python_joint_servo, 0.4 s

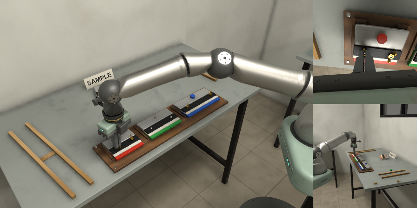R joints 5 73 53 45 -51 79 58, 736 155 60, 1 0 -100, -47 -88 0, 2. Torso joints 535. Camera 480 813 768, 13 -78 -61, -99 -17 0
arm.servo_j([0.083, 1.267, 0.929, 0.780, -0.895, 1.373, 1.020])
arm.gripper.move(0.002)
torso.move(0.535)

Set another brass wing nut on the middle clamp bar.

arm.servo_j([0.085, 1.264, 0.928, 0.786, -0.893, 1.372, 1.033])
arm.gripper.move(0.036)
